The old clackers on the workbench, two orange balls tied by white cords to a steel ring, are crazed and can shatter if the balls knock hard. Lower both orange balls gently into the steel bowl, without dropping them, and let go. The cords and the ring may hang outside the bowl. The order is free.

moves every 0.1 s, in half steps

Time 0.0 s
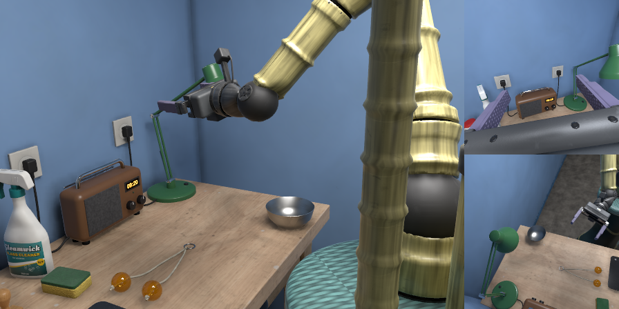C518 R468546498433508573572482567110e564488446

R500500500500500500497
R500510502496502498500
R499526506492504497491
R495548513485508496500
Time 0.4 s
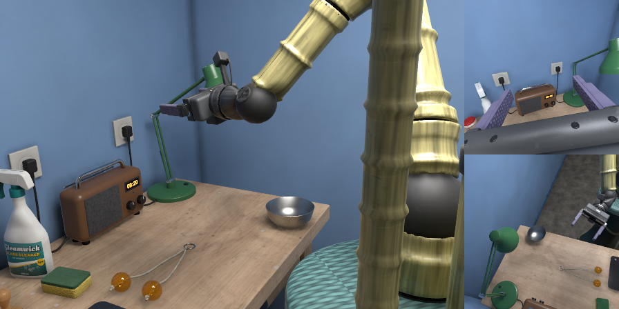C518 R468550499434512574573484567099e563488447

R494568519479512492491
R492588523473516489500
R491606525468518487490
R491614527466518487500
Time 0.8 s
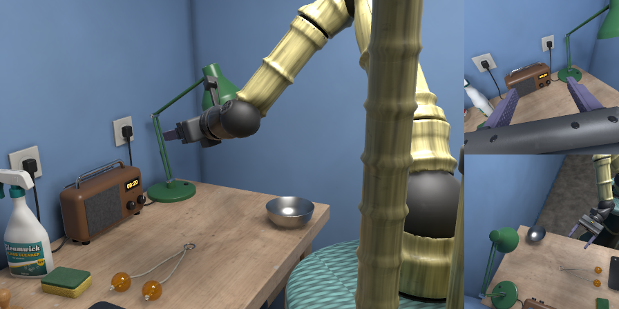C518 R467568504444529577579490561080e556496457

R491616527464520486491
R493616525462520486500
R492616523464520486490
R494616523464520486500
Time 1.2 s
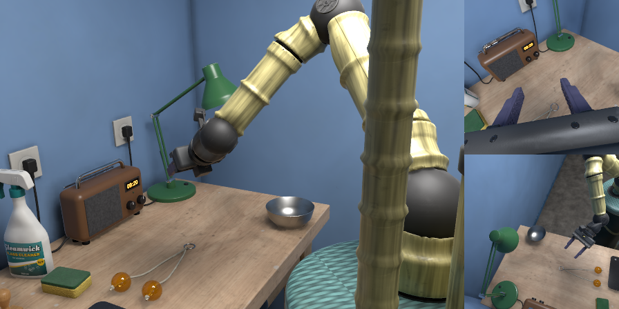C518 R465597510461557572587498549061e546507467

R494616523464520486493
R494614523464518486500
R496614521464518486500
R496604519466518487500
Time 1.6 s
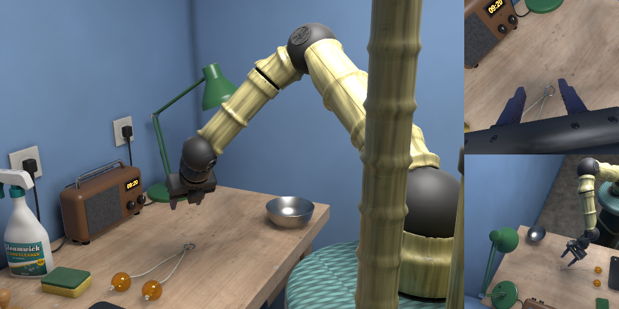C518 R464619515475576560593500538054e536521475

R496592515469516489500
R499576512475514491500
R501562508481512494500
R501544506487508495500
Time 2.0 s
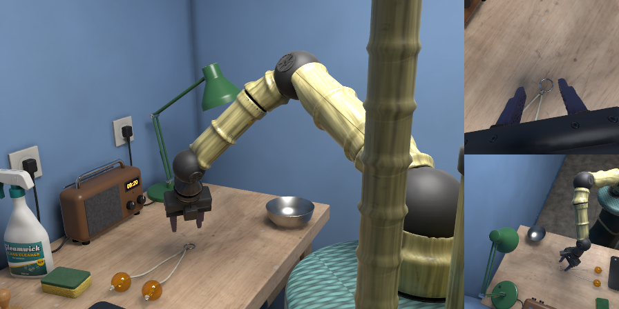C518 R463638518487588545596500527054e531535480

R500528504492504497500
R500514502494502499500
hold
hold
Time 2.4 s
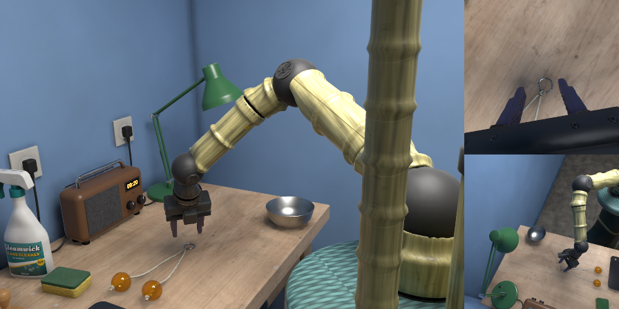C518 R463641518489590542597500525054e530539481

hold
hold
R500502502
R499514510
R500526516
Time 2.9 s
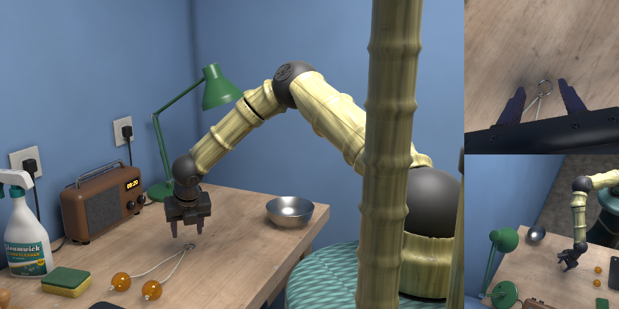C518 R463642520489590542597500525054e530540481

R499534512502502500500
R501532506
R500520500
hold
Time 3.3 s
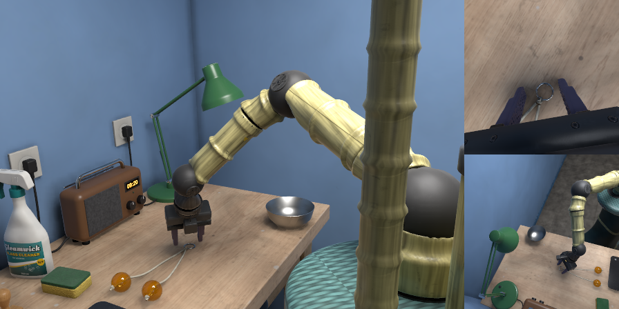C518 R463648521489589543597500524054e528545482

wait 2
R500500500
hold
R502502500
R502506500498498498500
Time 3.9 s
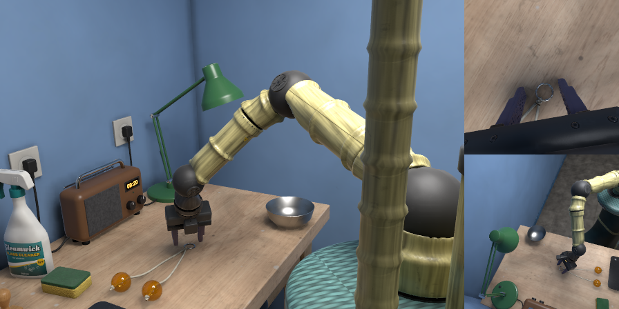C518 R463648521489590543597500525054e528545482

R502508500
R500510500500500500500
R500510498
R500510498
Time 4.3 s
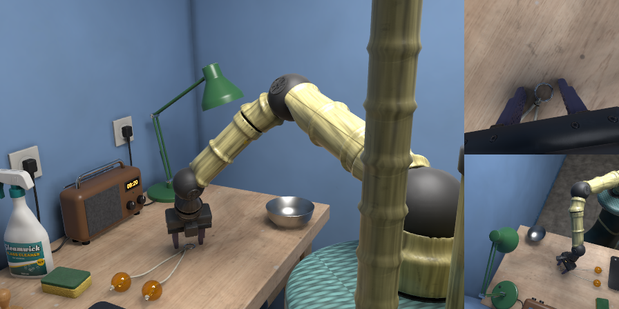C518 R463650521489590543597500525054e528546483

R500510500
R500500500
hold
hold
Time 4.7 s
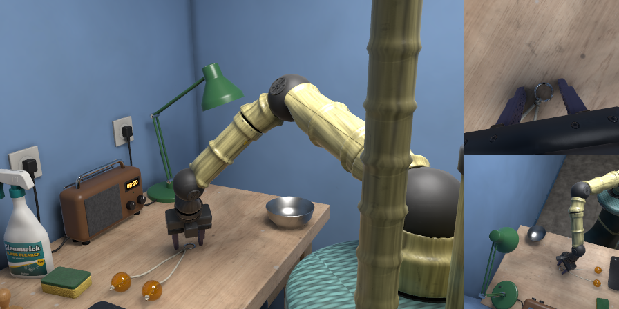C518 R463651521489590543597500525054e527547483

hold
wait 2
R500500500500500500484
R500498500
R502498502500500500460
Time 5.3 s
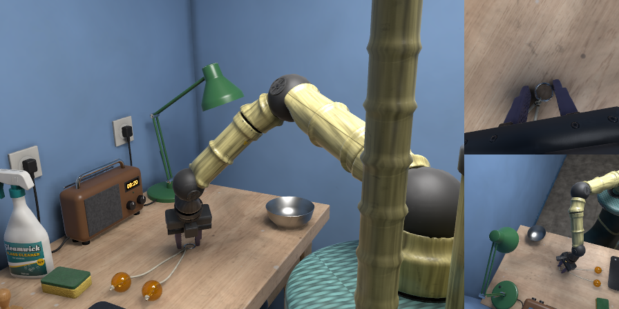C518 R463651521489590543597500525038e527547483

R502498502500500500462
R500498500
hold
hold
hold
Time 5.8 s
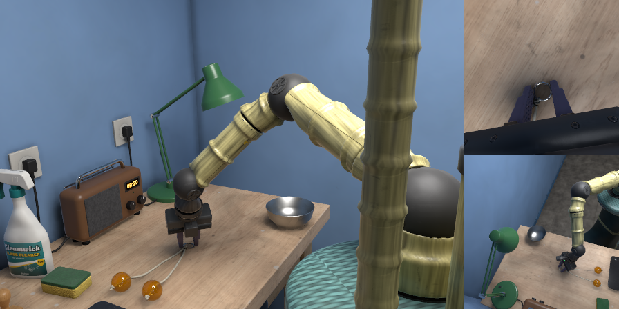C518 R463650521489590543597500525029e528547483

R500484500
R500464500
R502440500
R502422500
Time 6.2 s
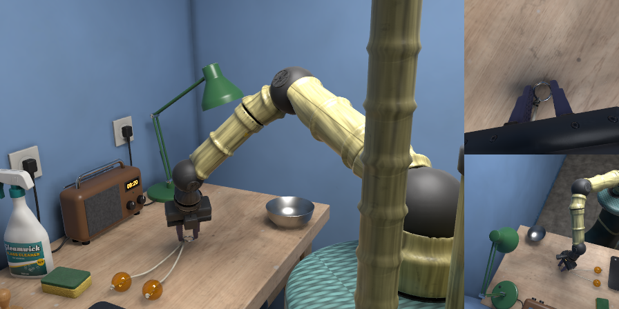C518 R463645521489590543597500525029e529541482

R500410498500498500500
R500404500
R500408500500498500500
R500412500500496500500
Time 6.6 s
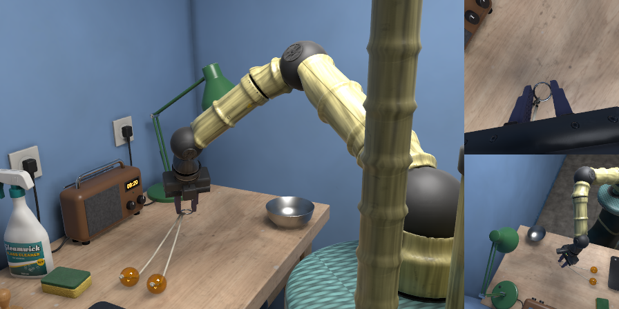C518 R463623521488590543596500526029e534529478

R500420500
R500430500500496500500
R498438500
R498448500500496498500
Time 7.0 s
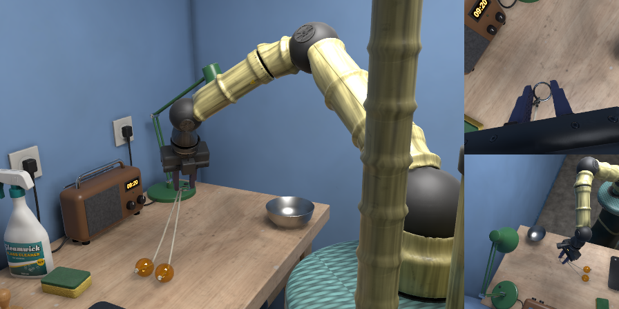C518 R463608521487590543596500529029e538520475

R498454500500494498500
R500462502500494500500
R500468502500496500500
R500472500500496500500
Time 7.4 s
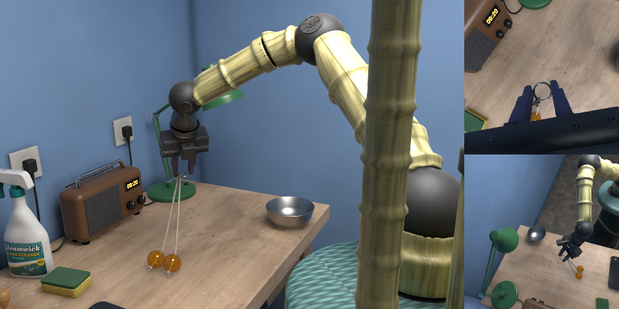C518 R463599521486590542595500533029e540517473

R498478500500494500500
R498482500500494500500
R498486500500494500500
R498486500500494500500
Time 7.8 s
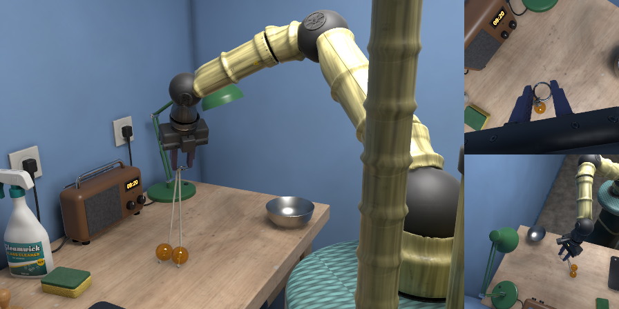C518 R462595521484590541593500537029e541516473

R500488500500494500500
R500488500500496502500
R498490500500496502500
R498492500500494500500
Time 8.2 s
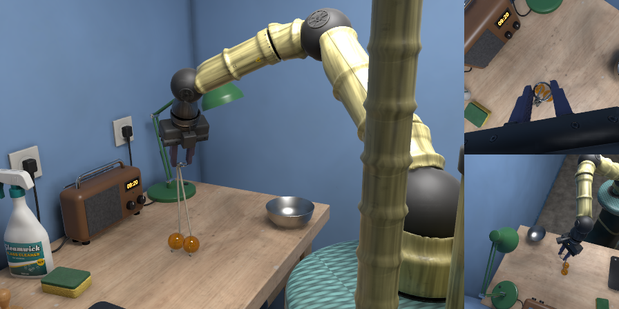C518 R462593521482590541592500540029e543515472

R500492500500494500500
R500492500500494500500
R498490498
R498490498498496500500
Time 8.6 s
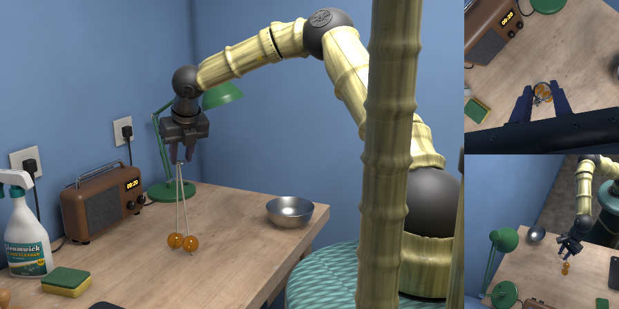C518 R462591522481590540590500544029e544515473

R498486498498494500500
R502480500500494500500
R504466502
R508456503500496500500
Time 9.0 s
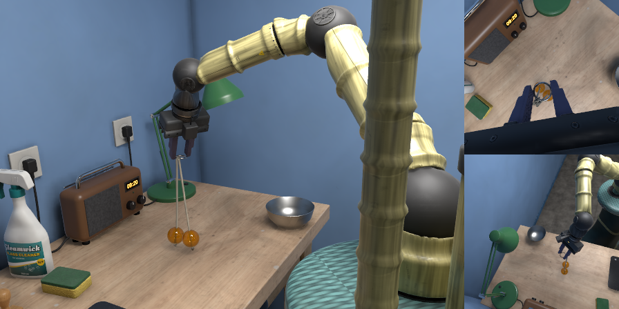C518 R462587522479590539588500547029e545514472

R517448504
R527444509500496500500
R535446512
R544454513
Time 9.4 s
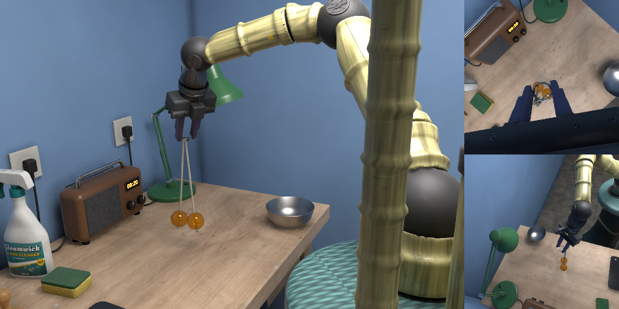C518 R467576523478590539587500549029e551509470

R554464518500498500500
R562476520
R571486525498498498500e559498502
R579494526
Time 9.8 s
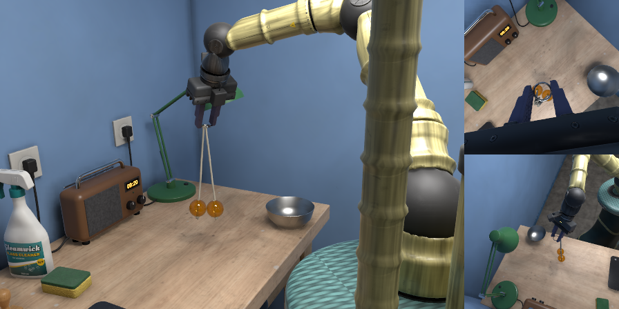C518 R478570527478590538586500550029e562507469

R584500529
R586498529
R585498527
R587500527498500500500
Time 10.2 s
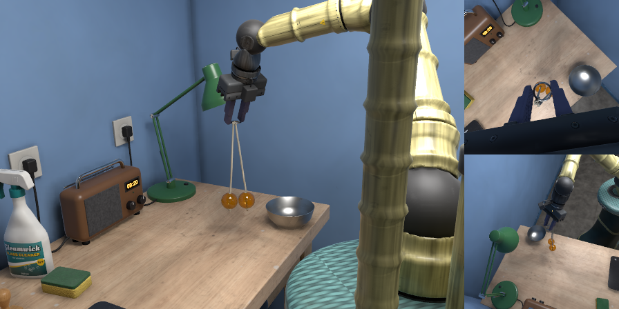C518 R496570533478590538586500551029e576506467

R585500527
R583500527
R575500524
R567498523498500498500
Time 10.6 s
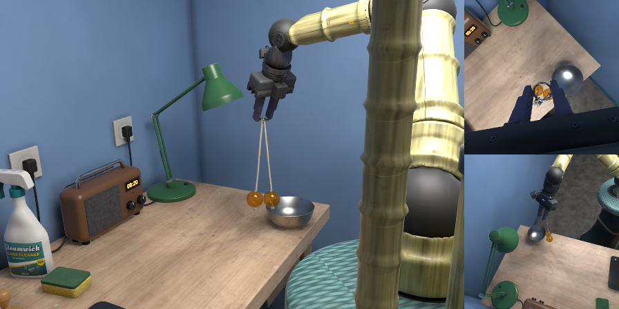C518 R517570540478590537586500551029e588508466

R556498518
R548498515
R539500512
R531500511
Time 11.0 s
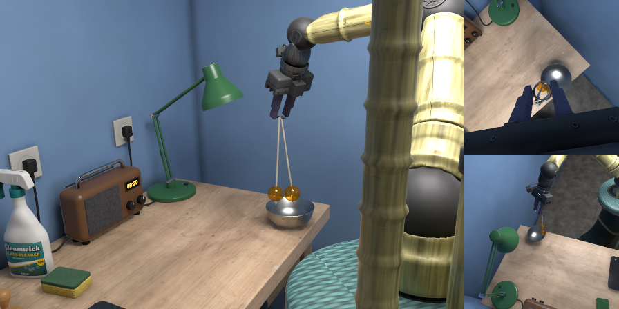C518 R527570543479591536586500551029e594510465

R521498508
R512498503
hold
hold
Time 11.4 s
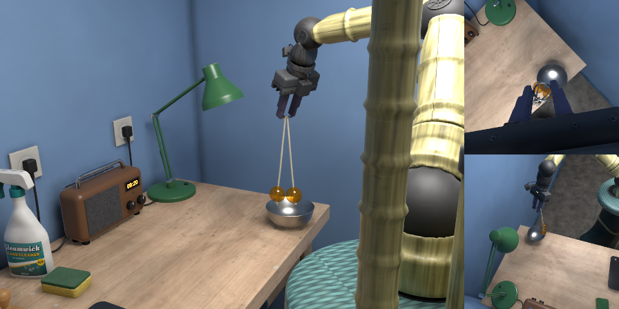C518 R531570544479591536586500551029e596510465

hold
hold
hold
hold
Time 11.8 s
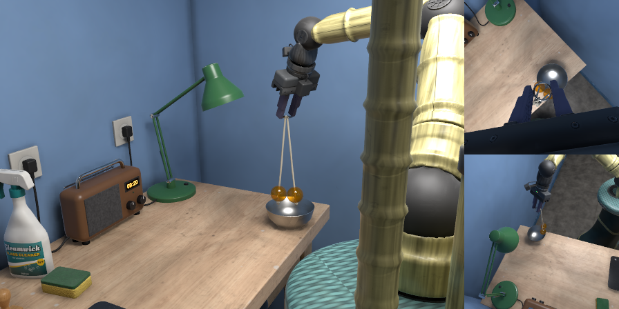C518 R531570544479591536586500551029e596510465

hold
hold
hold
hold
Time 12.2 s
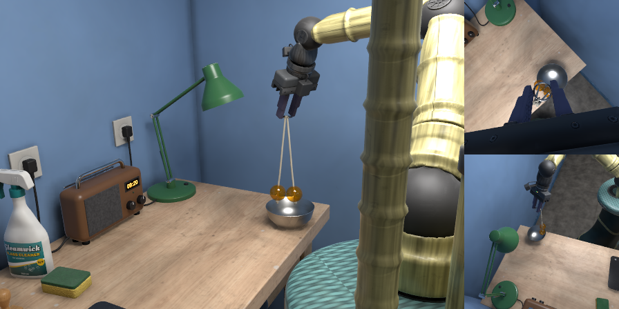C518 R531570544479591536586500551029e596510465

hold
hold
hold
hold
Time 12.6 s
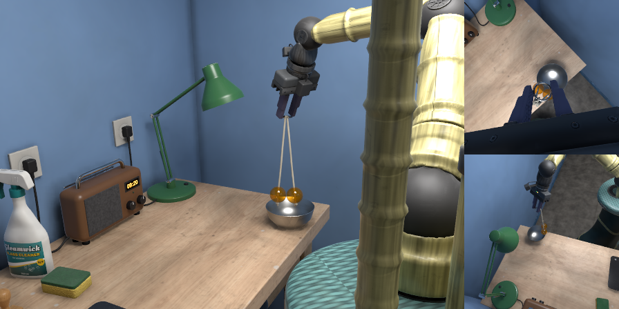C518 R531570544479591536586500551029e596510465

R500498502
R501500508
R504502516
R506504521
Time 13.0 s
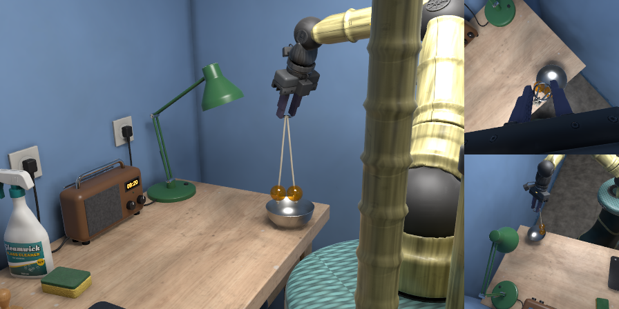C518 R531570546479591536586500551029e595511466

R506508523
R508510523
R509510525
R507512525
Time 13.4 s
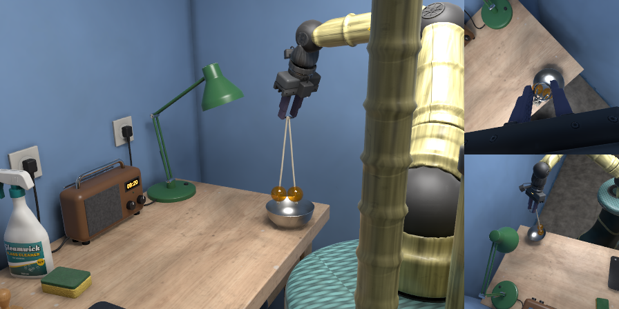C518 R533572552479591536586500551029e595515469

R507514525
R506514523
R506518517
R503520512500502500500
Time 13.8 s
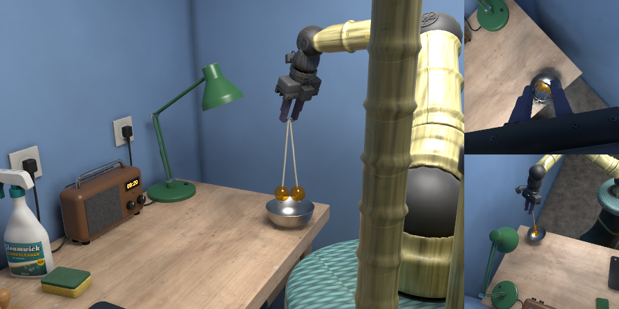C518 R534576557479591536586500551029e594519472

R500528504
R500538500
R502538498
R502532500
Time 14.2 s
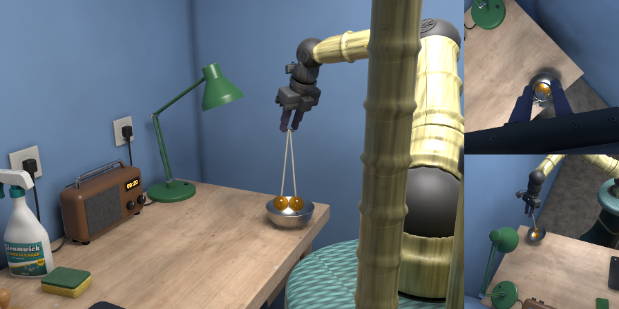C518 R534584557479591536587500550029e594522474

R500524498
R498520498
R500518500
R500516500
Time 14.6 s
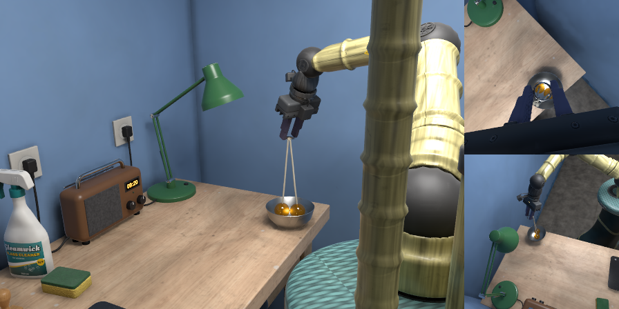C518 R534588557479591536587500550029e595524475

R500514498
R500514498
R500516500
R500520500
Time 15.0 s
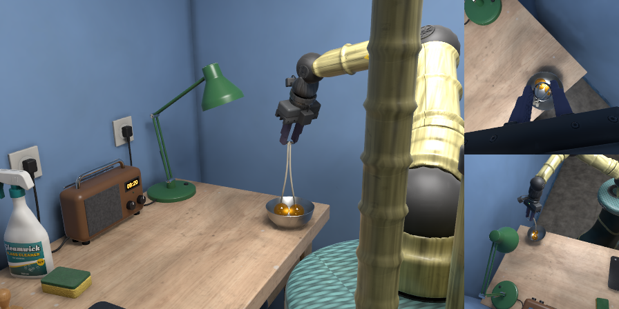C518 R534593557479591536587500550029e595525475

R496526496
R489534493498500500500
R478544486496500498500
R468554483496500496500
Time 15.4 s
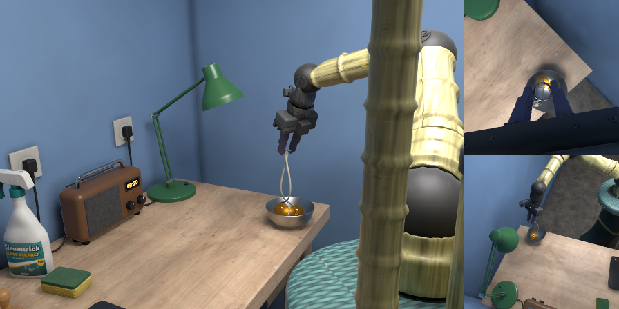C518 R532600556479592535587500550029e594528477

R455562475496500496500
R446568467496500496500
R442570466496500496500
R442566466494500497500
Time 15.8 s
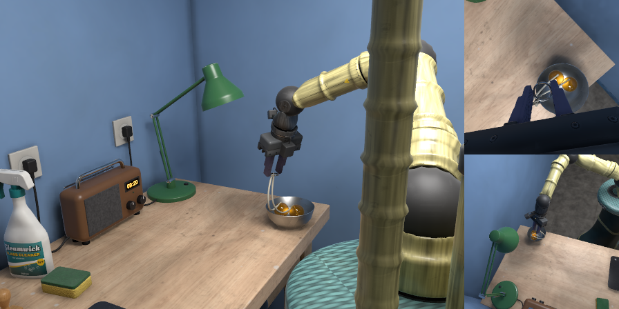C518 R521615550482593532587500550029e585531482

R442568464494500497500
R444570464496500496500
R448574467496500498500
R455576473494500499500
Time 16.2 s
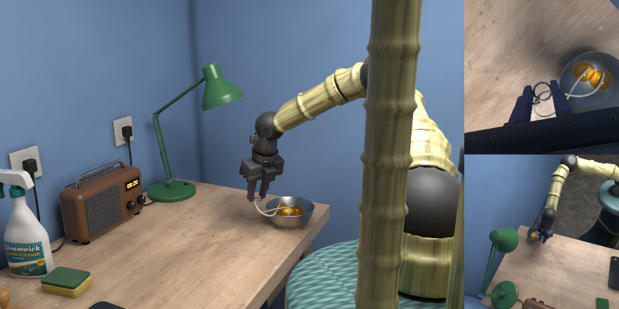C518 R509630542484595528587500550029e575538486

R466576481494500497500
R474566487
R485552490498500498500
R493540495e491534509
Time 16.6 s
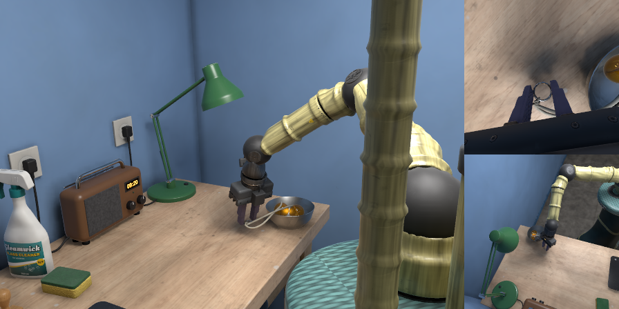C518 R503645539486596524587500550029e567547490

R500528498
R502518498498500500500
R504506498
R502502500
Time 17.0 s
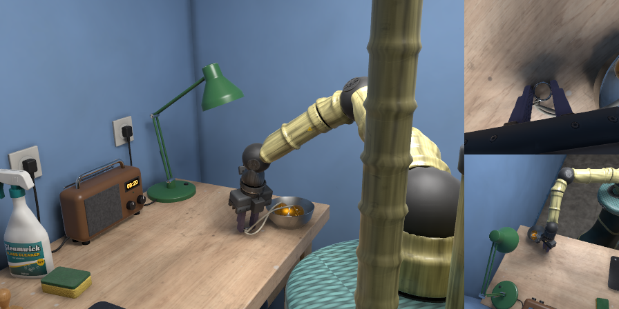C518 R502650539486596523586500550029e567551491

hold
hold
R500498500500500500520
hold
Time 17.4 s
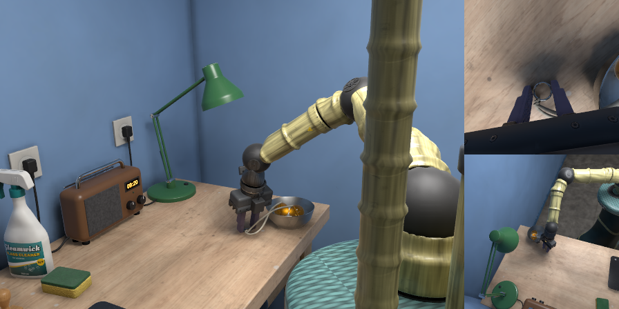C518 R503650539486596523586500550031e567551491

hold
hold
R500498500
R500488498
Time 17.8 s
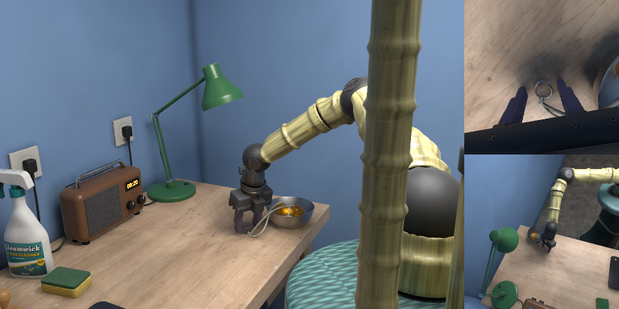C518 R503650539486596523586500550049e567551491

R502474498500500500505
R504450496
R505430491500500500522
R510416483
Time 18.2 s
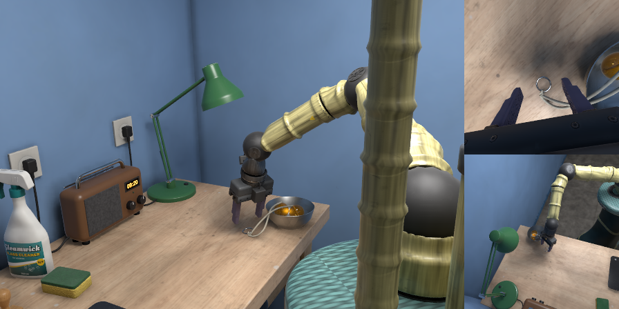C518 R503640538486596523587501550075e570544489

R516408476500500498523
R517410472
R517420470500498500512
R516442476
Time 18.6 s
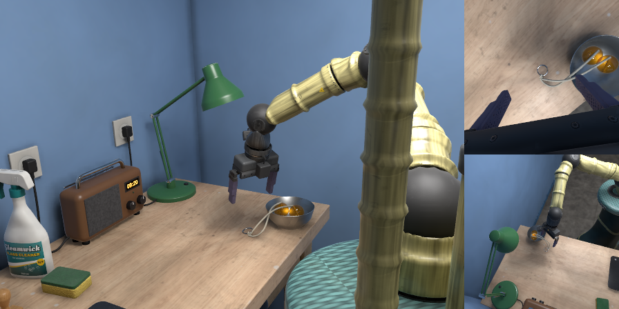C518 R506621532486596523586500550109e575529483

R512462483
R505484491
hold
R500500500
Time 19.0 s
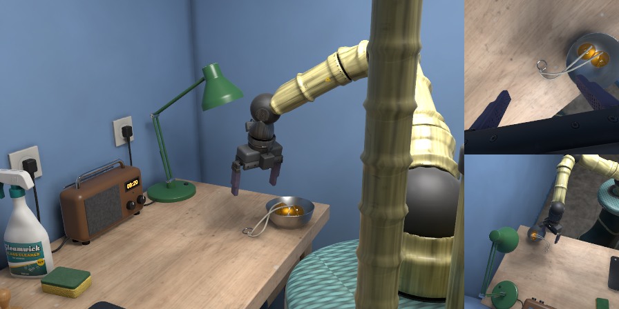C518 R508616530486596523586500551109e577525480

hold
hold
hold
hold
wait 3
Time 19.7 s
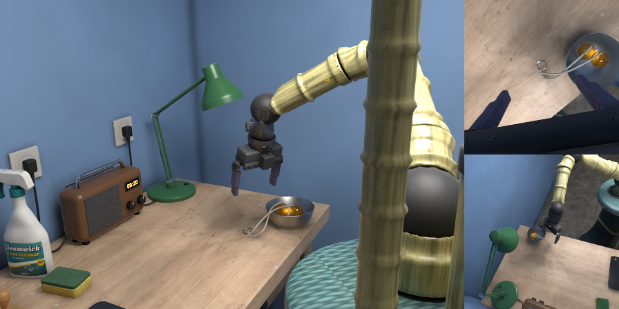C518 R508616530486596523586500551109e577525480

hold
hold
R500498500
R502500502
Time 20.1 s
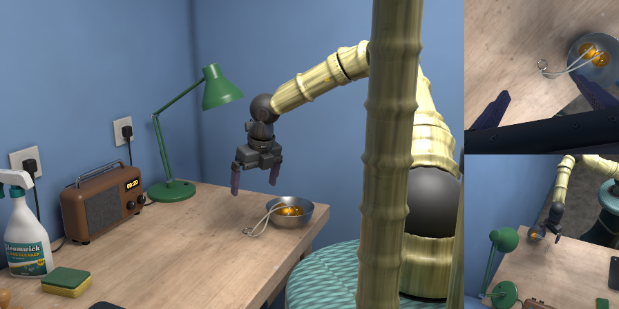C518 R508616530486596523586500551109e577525480

hold
hold
hold
hold
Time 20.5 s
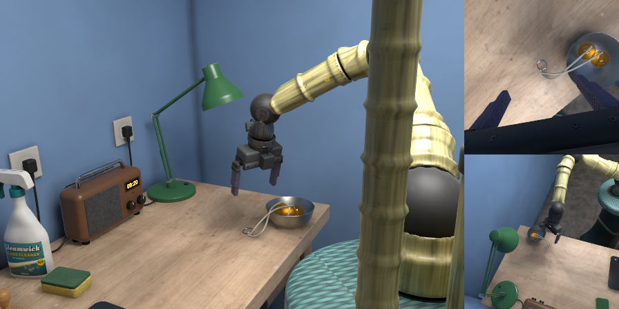C518 R508616530486596523586500551109e577525480

done
